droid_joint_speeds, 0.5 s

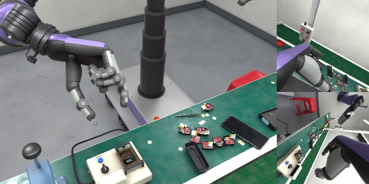R joints -2 56 18 111 96 -59 -103, 722 -590 244, 81 0 -59, 0 100 0, 49, tips 27 29 218, 27 134 219, 11 76 130, -17 71 115, -37 68 105. L joints 48 36 -41 140 33 -93 124, 661 93 367, 29 -77 -56, -83 -49 25, 168, tips 26 18 216, 37 -182 218, 7 -183 219, -22 -184 213, -49 -181 180. Torso joints 473. Camera 1243 -757 767, -67 35 -66, 47 89 0

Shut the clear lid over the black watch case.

done
